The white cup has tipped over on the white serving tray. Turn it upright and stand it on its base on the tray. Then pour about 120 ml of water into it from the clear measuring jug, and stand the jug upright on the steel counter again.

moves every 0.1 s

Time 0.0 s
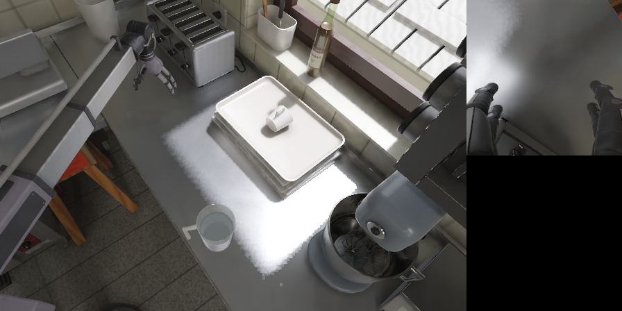C557 R427725477500600500401500514126t518426647i518574647m482574647r482426647e420664453

hold
R502500499501502500500t500506500i500494500m500494500r500506500
R506500498501505499500t500512500i500489500m500489500r500511500
R512500496503512498500i500489500m500489500r500511500
R519500495505519497500i500496500m500496500r500504500
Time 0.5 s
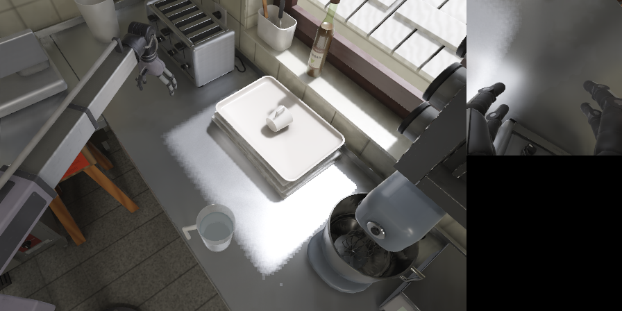C557 R430725476502600503403501526109t518437647i518563647m482563647r482437647e421664451

R526499492508526496500t500505501i500489502m500489502r500510502
R532498491509530496500t500496500i500499500m500499500r500501500
R534497490511532497500t500500499i500497499m500497499r500503499
R534497490512533498500t500501499
R534496489512532498500t500511501i500486501m500486501r500514501
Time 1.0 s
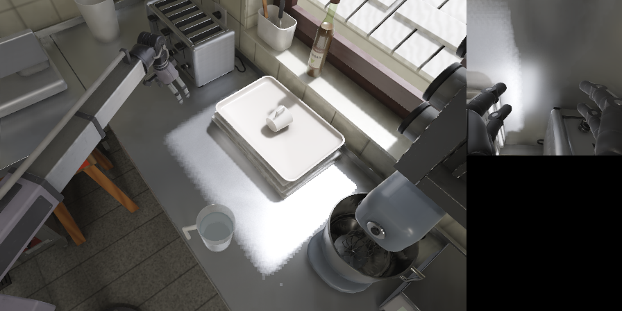C557 R447724472513598517432496573103t518439646i518559647m482559647r482441647e430664439

R535495489512532499500t500502500i500501500m500501500r500499500
R535494489513532500500
R534493489514532501500r500493499
R533492489515531501500
R535491489515531502500
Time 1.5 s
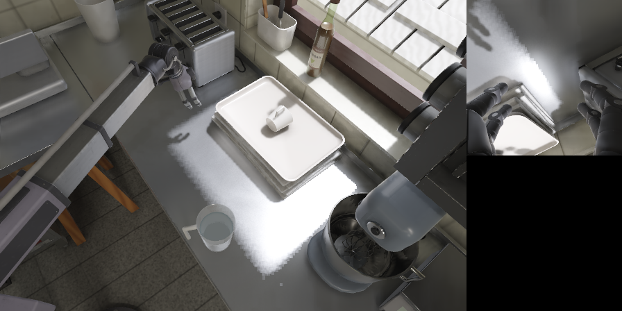C557 R466721466525592530482474595103t518441647i518559647m482559647r482441647e439664426

R535491488516531503500
R536491488517531504500
R535490488518530504500
R536489488518529505500
R535489488518528505500
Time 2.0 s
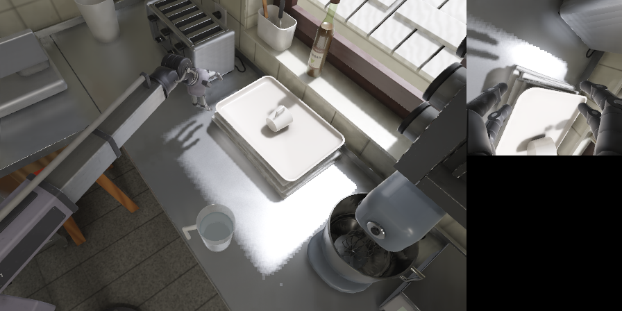C557 R485715460537584540534447578103t518441647i518559647m482559647r482441647e449664415

R535489488519528506500
R535488488520528507500
R535488487520527507500
R535487487521526508500
R536487487522526508500
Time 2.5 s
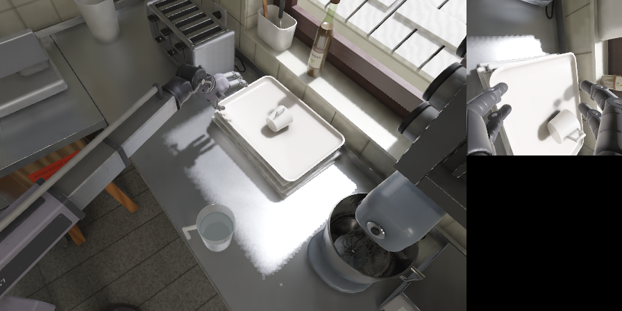C557 R504709454548573548570435529103t518440647i518559647m482559647r482441647e459664405

R535487487522525508500
R536486487523525509500
R537486487524524510500
R537486487524523510500
R536486487524522510500
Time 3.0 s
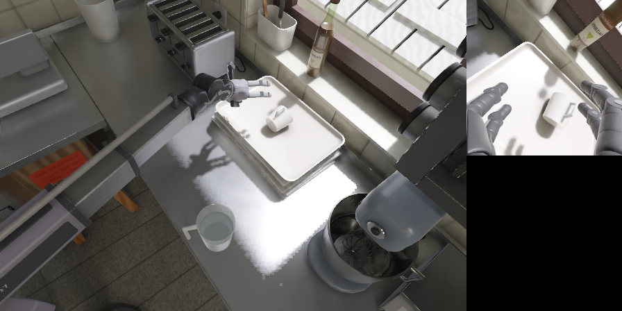C557 R523702448558561553581450470103t518440647i518559647m482559647r482441647e471664396

R536485486525522510500
R537484486526521510500
R537484486526520510500
R532486488523517510500
R527488489520514508500
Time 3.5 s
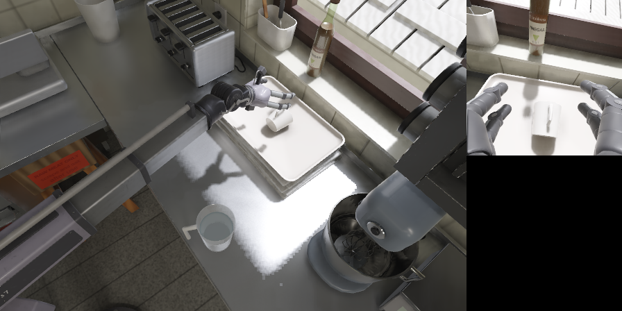C557 R542694441567549556569488428103t518440647i518559647m482559647r482441647e483664389

R519491492515510506500
R512495495509506503500
R506497498505503501500
R502499499
hold
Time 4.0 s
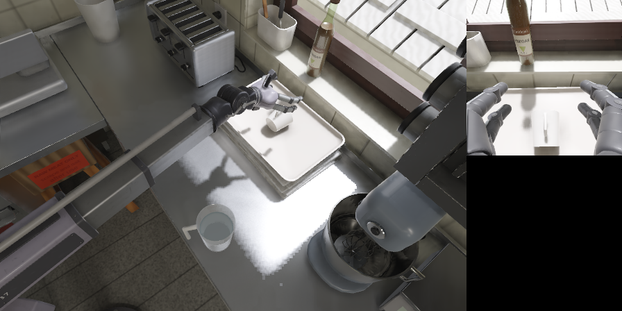C557 R547692439569546556563500422103t518440647i518559647m482559647r482441647e487663386

hold
hold
R500503500e499504501
R500510500e499510501
R500518500e500518501
R500525500e500522501
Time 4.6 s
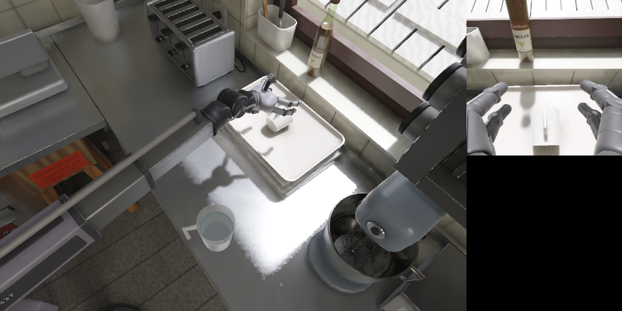C557 R547697439569546556563500422103t518440647i518559647m482559647r482441647e487667386

R500529500e501523502
R500528500e501523502
R500527500e501523501
R500524500e500522501
R500519500e498522500
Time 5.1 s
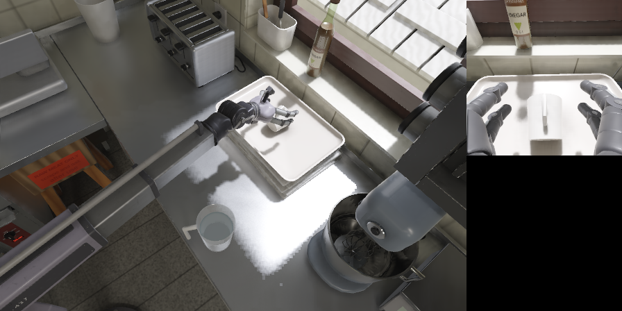C557 R547710439569546556563500422103t518440647i518559647m482559647r482441647e487680386

R500511500e499514500
hold
hold
hold
hold
R502503502499501502500
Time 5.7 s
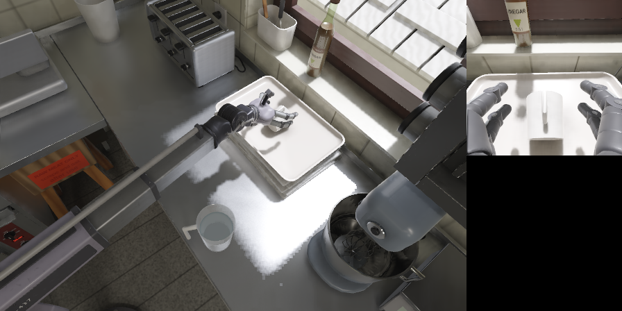C557 R547711439569545556563500422103t518440647i518559647m482559647r482441647e487683386

R505508504497501504500
R510515508495500507500
R514520511493500509500t500503500i500498500m500498500r500502500
R514519511493500509500t500506500i500496500m500496500r500504500
R511516509494500507500t500510501i500489501m500489501r500511501
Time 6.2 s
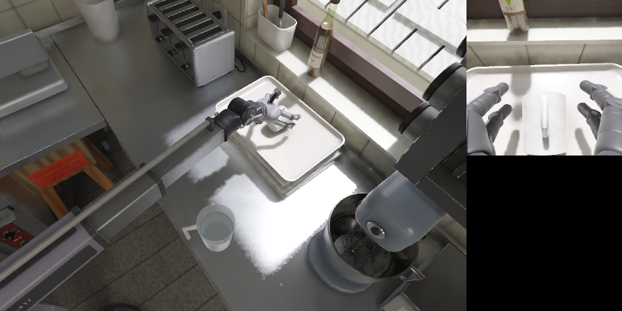C557 R552719443564558551562500422099t518443647i518558647m482558647r482442647e495683393

R507511505496499505500t500503500i500497500m500497500r500503500
R504507503497499504500t500503501i500492501m500492501r500508501
Rt500511500i500481499m500481499r500520499
Rt500497499i500501499m500501499r500499499
Rt500496499i500506499m500506499r500494499
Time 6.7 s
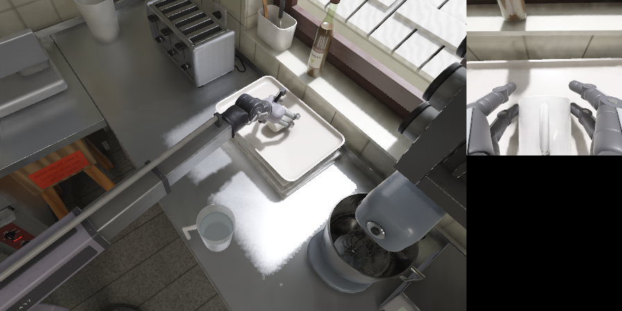C557 R553723444560564549563500422072t518454647i518542647m482544647r482457647e499683396

Rt500497499i500502499m500504499r500496499
Rt500508500m500501500r500499500
Rt500508500i500491500m500501500r500499500
Rt500506500m500502500r500498500
Ri500496500
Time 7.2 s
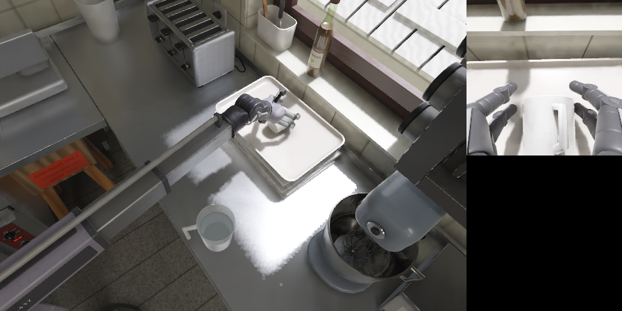C557 R553723444560564549563500422072t518455646i518543647m482551647r482449647e499683396

Rt500501500
hold
Ri500498500m500498500r500502500
Rt500508500i500488499m500487500r500513500
Rt500502500i500500501m500498500r500502500
Rt500502500i500502500m500501500r500505500
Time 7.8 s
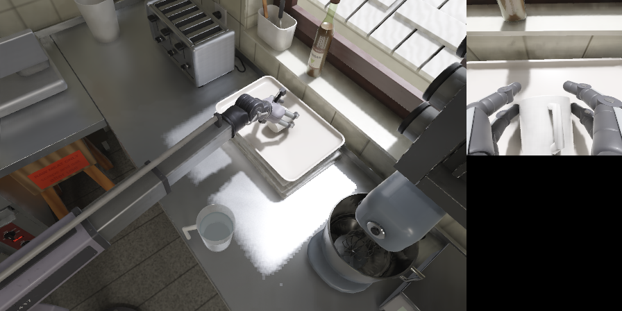C557 R553722444560564549563500422060t518460647i518536647m482546647r482455647e499683396

Rt500503500i500496500m500496500r500505500
Rt500499500i500503500m500493500r500505500
Rt500499500
Rt500498500m500494500
Rm500493500r500503500
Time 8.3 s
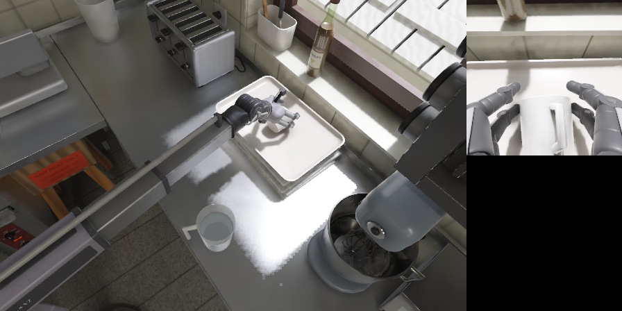C557 R553722444560564549563500422065t518459647i518540647m482545647r482457647e499683396

Rm500492500
Rm500492499r500504499
R499498499501500499500m500491499r500505500
R497496498502501498500
R494493496503501497500m500492499r500507500
R492491494503500496500m500491499r500508499
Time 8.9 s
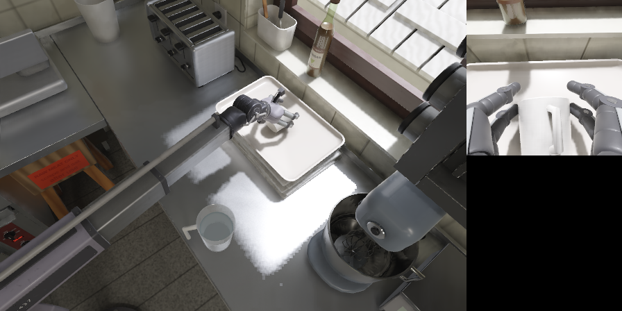C557 R552721444562561550563500422065t518459647i518540647m482543646r482455647e497683395

R490490492503500495500r500509499
R489490491503500496500r500510499
R488491490503500496500m500491500
R487493490503500497500r500511499
R487495490502500497500m500490500r500512499
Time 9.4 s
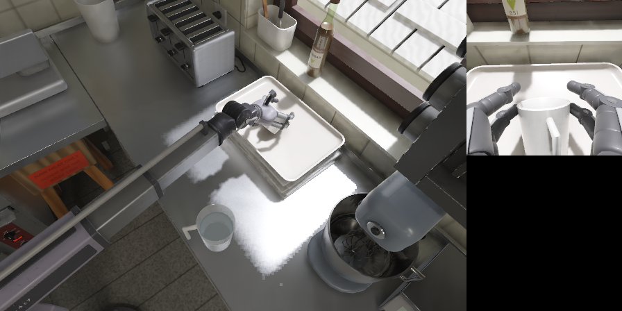C557 R547716439566554553563500422065t518459647i518540647m482543646r482456646e489683388

R487497489r500512499
R486499489501500499500r500513499
R486501488500500500500m500489499
R486504489499500501500r500513499
R488505491m500488499r500514499
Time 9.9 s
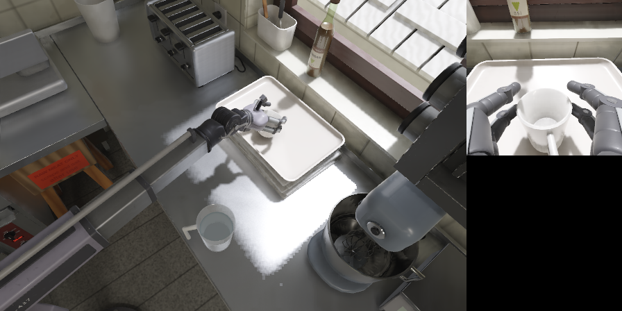C557 R539715433566553553563500422065t518459647i518540647m482542647r482457646e481683382

R491505492499500502500
R494505494498500502500m500488499
R497503497r500514500
R499503499m500487499r500515500
hold
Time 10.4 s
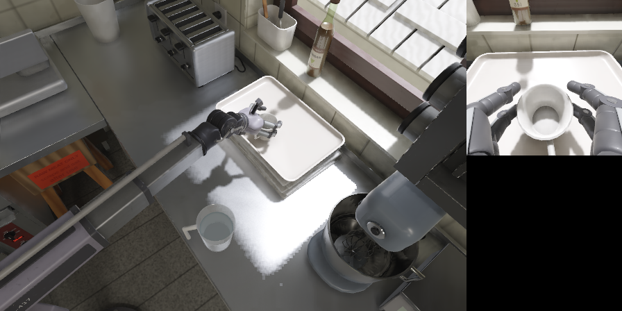C557 R536717430565555552563500422065t518459647i518540647m482542647r482458647e479683380

Rr500515499
Rm500486499
Rr500515499
hold
Rm500485498r500516498
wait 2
R500500500t500495500i500505500m500489499r500511499
Rt500489500i500511500m500496500r500504500
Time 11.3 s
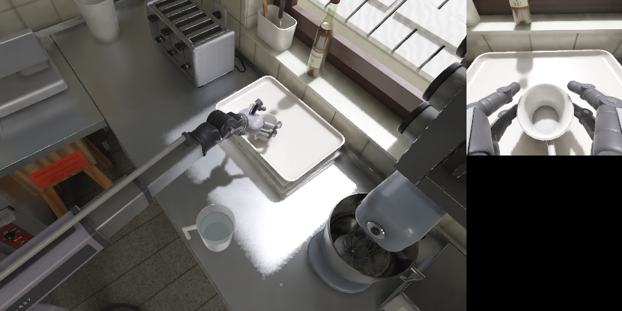C557 R536717430565555553563500422069t518457647i518542647m482543646r482458647e479684380

Ri500511500m500498501r500501501
Rt500493500m500499501r500499501
Rm500500501r500498500
Rm500502500r500497500
Rm500503500r500495500
Rm500505500r500493500
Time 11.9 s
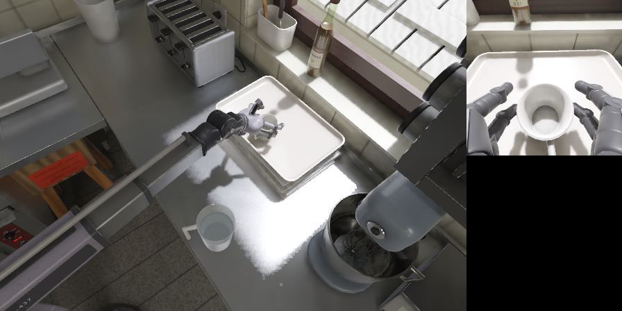C557 R536717430565555552563500422087t518448647i518552647m482546647r482454647e479684380

Rm500506499r500494499
hold
hold
Rr500499500
Rm500501500r500499500
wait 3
R496500497500498500500t500496500i500504500m500504500r500496500
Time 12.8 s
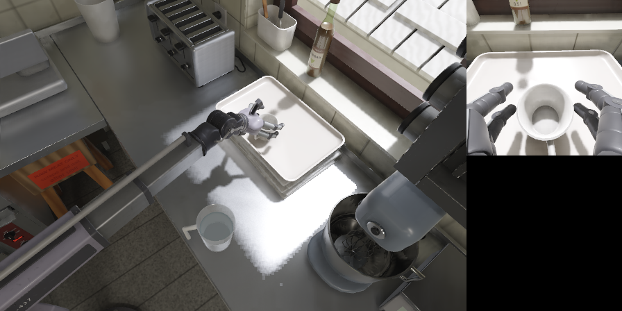C557 R536717430565555552563500422087t518448647i518552647m482552647r482448647e479684380

R491500492500495500500t500490500i500510500m500510500r500490500
R484499481500491500500t500486500i500515500m500515500r500485500
R479498471501489499500t500485501i500518500m500518500r500482500
R476497459502487499500t500487500i500514499m500514500r500486500
R478497451502486500500t500493500
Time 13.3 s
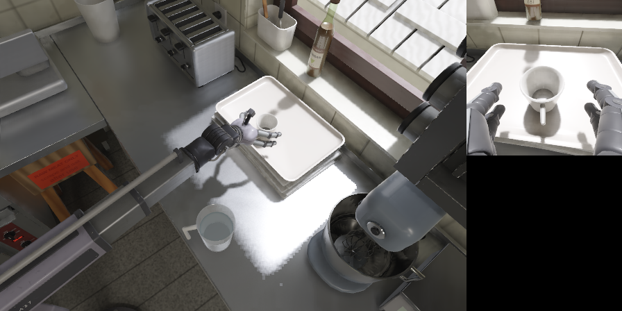C557 R527717419557554562574500433126t518430647i518572647m482572647r482428647e474684363

R482499446502485502500t500496499m500502500
R487501447501485503500
R491501449501485503500
R492500450502484504500
R493497450503482504500
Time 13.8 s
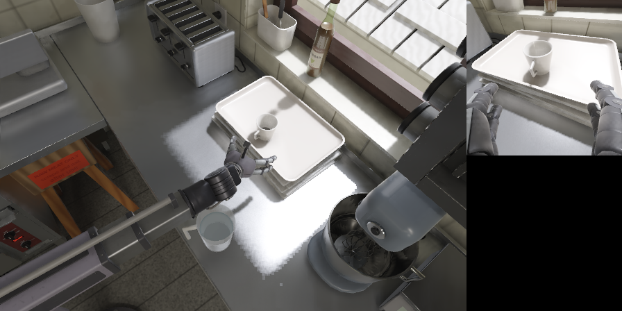C557 R520717392535554577589506455126t518426646i518574646m482574647r482426647e477684331

R492494450505481503500
R492489450507481502500
R491485449509481502500
R491482447510481501500
R490480447511483500500
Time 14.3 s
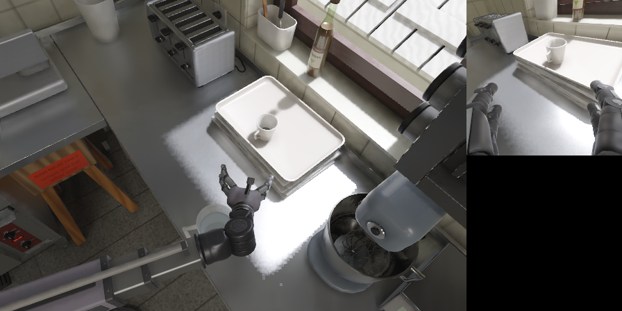C557 R515710365505543590599512488126t518426646i518574646m482574647r482426647e488684302

R489477445512484500500
R488475446513484500500
R488474448513485500500
R487473448514486499500
R486472448515487499500
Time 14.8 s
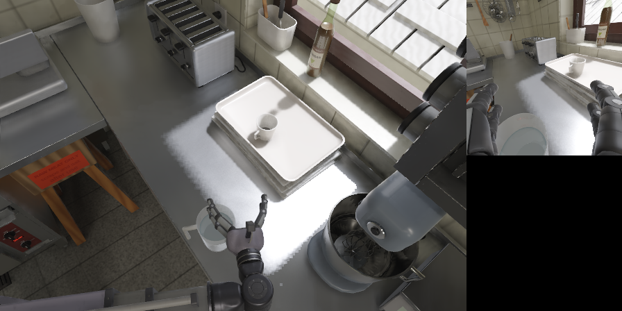C557 R508696337480520596598510518126t518426646i518574646m482574647r482426647e495684275

R487473452514488499500
R489476459513489498500
R491481467511491498500
R494487478507493499500
R496492487504495499500
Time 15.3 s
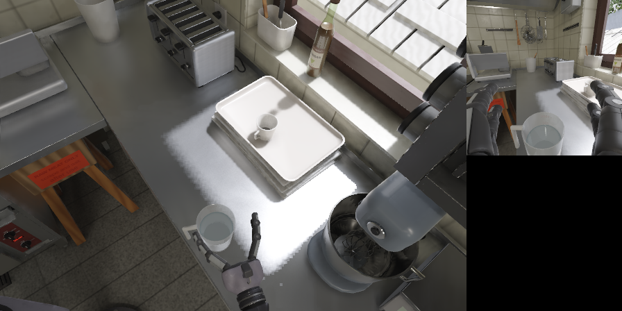C557 R502685317464501593593501535126t518426646i518574646m482574647r482426647e498684259

R499496495502498500500
hold
hold
hold
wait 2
R500503500
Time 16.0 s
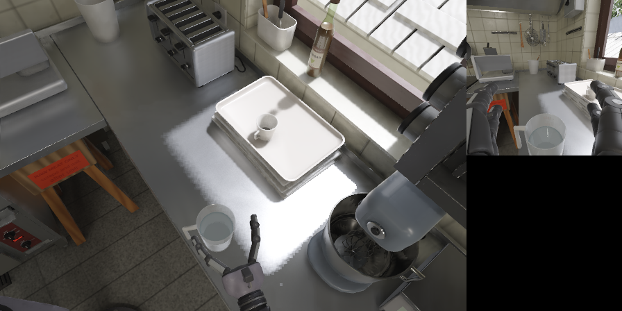C557 R501684315463500593593500537126t518426646i518574646m482574647r482426647e499684258

R500507500e500507500
R500513500e500513500
R500518500e500518500
R500523500e500521500
R500527500e500523500
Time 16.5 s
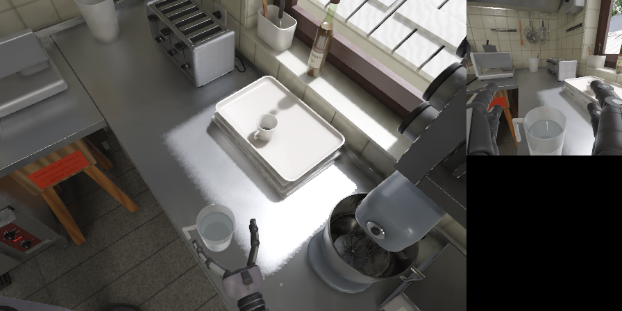C557 R501692315463500593593500537126t518426646i518574646m482574647r482426647e499691258

R500529500e500524500
R500528500e500523500
R500527500e500522500
R500526500e500523500
R500525500e500523500
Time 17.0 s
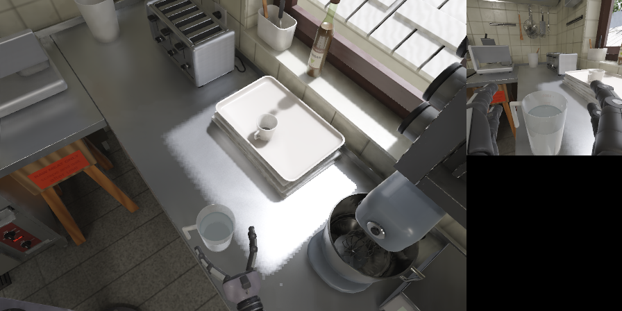C557 R501706315463501593593500537126t518426646i518574646m482574647r482426647e499703258

R500526500e500523500
R500526500e500522500
R500526500e500523500
R500525500e500523500
R500526500e500523500
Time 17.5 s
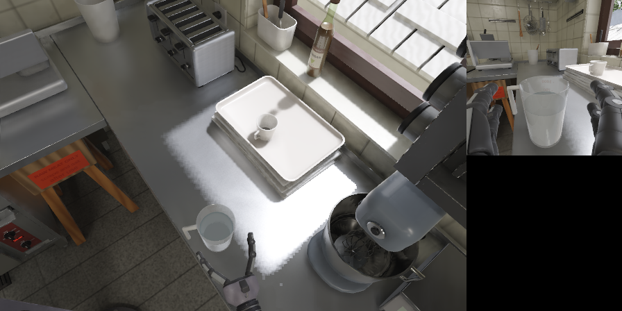C557 R501718315463501593593500537126t518426646i518574646m482574647r482426647e499716258

R500526500e500523500
R500525500e500522500
R500525500e500523500
R500525500e500523500
R500526500e500523500
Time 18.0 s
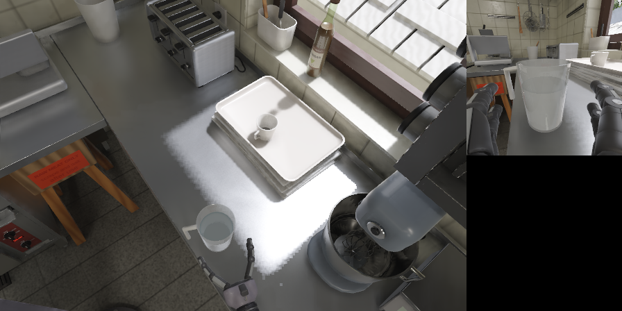C557 R501730315463501593593500537126t518426646i518574646m482574647r482426647e499728258

R500525500e500523500
R500523500e500523500
R500519500e500522500
R500512500e500515500
R500506500e500507500
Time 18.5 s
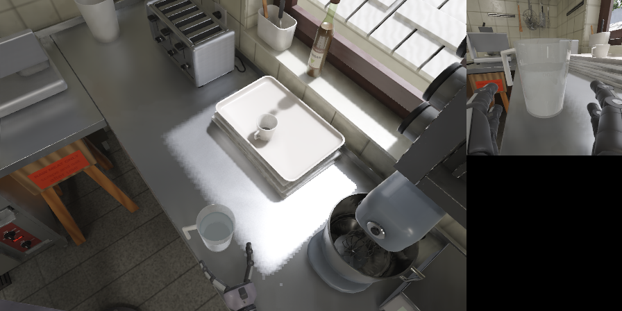C557 R501740315463500593593500537126t518426646i518574646m482574647r482426647e499740258

hold
hold
R500500501
R499500504500499500500
R497500509500498500500
R495500518500496500500
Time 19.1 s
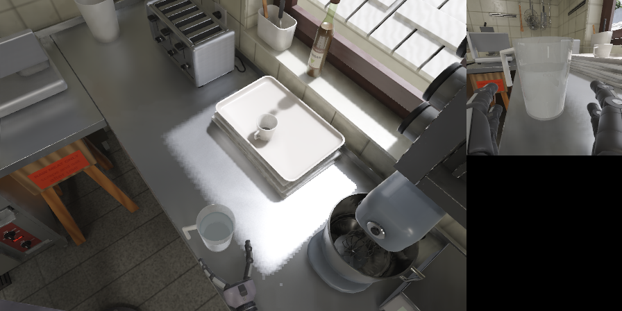C557 R500740318461500592592500539126t518426646i518574646m482574647r482426647e499740260

R493500525500495500500
R491500528500494500500
R490500527500494500500
R490500524500495500500
R492500518500496500500t500503500i500497500m500497500r500503500
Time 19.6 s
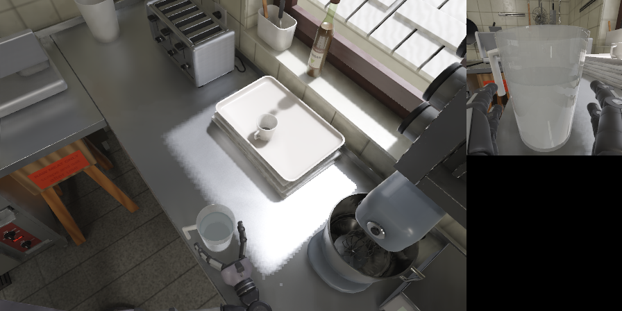C557 R495740331452500588588500548126t518426646i518574646m482574647r482426647e500740273

R494500512t500505502i500493502m500494502r500506502
R497500507500499500500t500503500i500498500m500498500r500502500
R498500503t500504501i500494502m500494502r500505502
Rt500508502i500487503m500488503r500512503
Rt500502499i500499499m500499499r500502499
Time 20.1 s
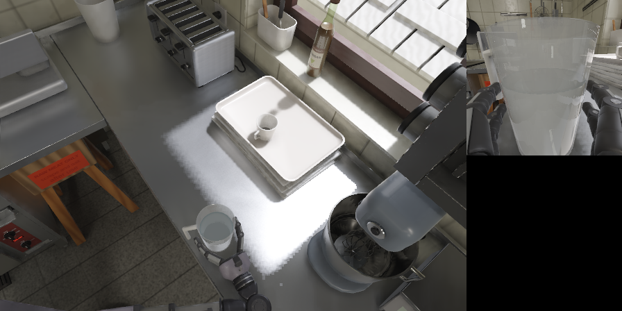C557 R494740334451500587587500549113t518434648i518563649m482564649r482436649e499740277

Rt500502499i500500498m500500498
Rt500500498i500502497m500503497r500497497
Rt500502500i500498499m500499499r500501499
Rt500504500i500496500m500497500
Rt500505500i500495500m500496500r500504500
Ri500495500m500496500
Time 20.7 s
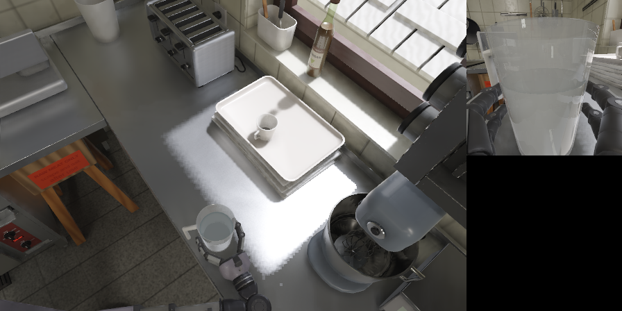C557 R494740334451500587587500549106t518439647i518561647m482562647r482437647e499740277

Ri500495500m500496500r500504500
Rt500501500i500495500m500496500r500504500
Rt500502500i500495500m500496500
Rt500502500i500499500m500496500r500504500
R500500500t500503500i500500501m500496500r500504500
Rt500498500m500496500
Rt500498500m500496500r500504500
Ri500501500m500501500r500504500
Rr500499500
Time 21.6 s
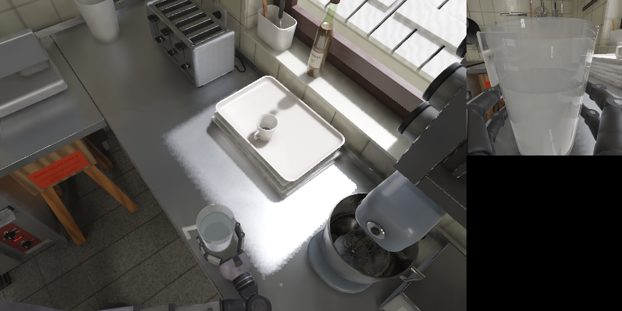C557 R494740334451500587587500549103t518440647i518559647m482556647r482445647e499740277

Rt500513501i500484501m500484501r500515501
Rt500525500i500467499m500466498r500532498
Rt500533497i500454494m500454492r500546493
Rt500532498
Rm500455492
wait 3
R500496500e501496501
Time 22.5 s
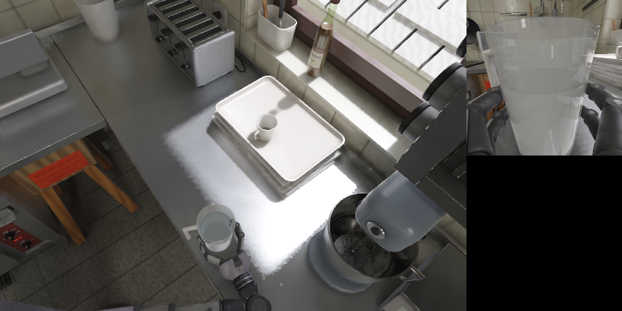C557 R494740334451500587587500549096t518444647i518556647m482553647r482447647e499740277

R500490500e501490501
R500481500e501483500
R500474500e501478500
R500468500e501476500
R499470500e500477500
